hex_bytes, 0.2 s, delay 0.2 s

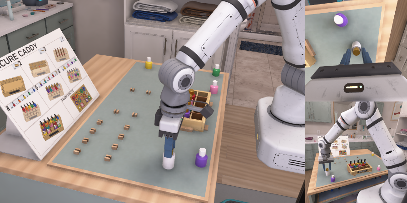R 70 529 661, 0 100 0, -26 0 -97, 34. Base. Camera 601, 2 50 87, 100 -4 0

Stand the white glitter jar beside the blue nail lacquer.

8047FC803800800800FFF800800800
